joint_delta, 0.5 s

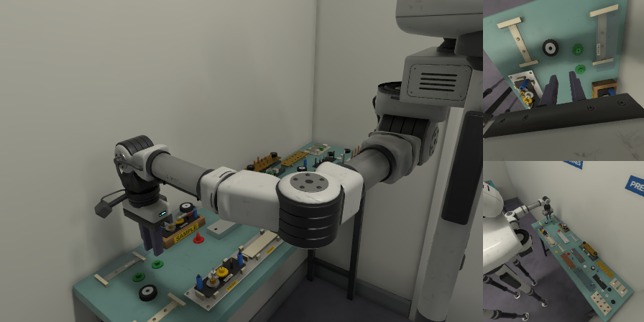R joints -89 88 87 90 92 93 90, 638 393 892, 0 -1 -100, 100 0 0, 23. Torso joints 626. Base. Camera 85 733 1347, 59 -71 -39, -78 -62 -5

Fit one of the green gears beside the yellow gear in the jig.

R579467534362535450558500 B500500500
